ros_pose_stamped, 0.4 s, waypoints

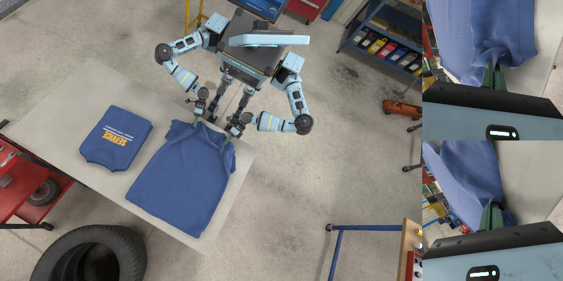R 525 -90 845, 69 19 -70, -67 -20 -71, 3. L 529 136 845, 69 -18 -70, -67 20 -71, 3. Base. Camera 1094 121 2043, -40 -5 -91, -47 87 15
right_pose: {position: {x: 0.5248, y: -0.0898, z: 0.8452}, orientation: {x: -0.738, y: 0.554, z: -0.237, w: 0.303}}
right_gripper: {position: 0.0027}
left_pose: {position: {x: 0.5289, y: 0.1361, z: 0.8448}, orientation: {x: -0.553, y: 0.738, z: -0.304, w: 0.239}}
left_gripper: {position: 0.0026}
base: {forward: 0.0000, left: 0.0000, turn_left: 0.000}

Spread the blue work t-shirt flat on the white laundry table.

right_pose: {position: {x: 0.5119, y: -0.1179, z: 0.8409}, orientation: {x: -0.709, y: 0.603, z: -0.235, w: 0.281}}
right_gripper: {position: 0.0047}
left_pose: {position: {x: 0.5154, y: 0.1637, z: 0.8412}, orientation: {x: -0.601, y: 0.709, z: -0.282, w: 0.239}}
left_gripper: {position: 0.0005}
